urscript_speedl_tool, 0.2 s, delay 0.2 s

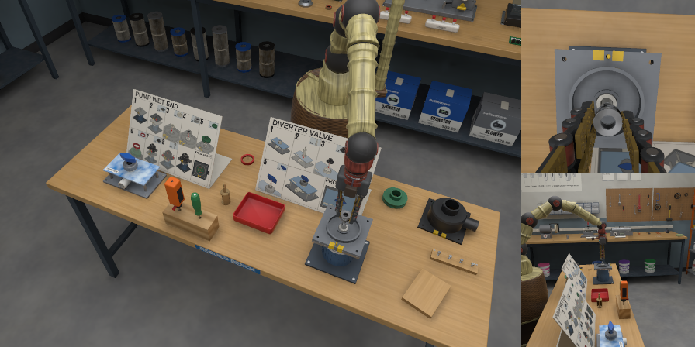R 247 1029 805, -1 100 1, -94 -1 35, 30. Base. Camera 1259, -1 72 69, 100 2 0

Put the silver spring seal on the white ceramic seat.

speedl(in_tool([-0.002, 0.004, 0.002, 0.00, 0.00, 0.00]), a=5)
rq_move(218)
set_base([0.000, 0.000, 0.00])
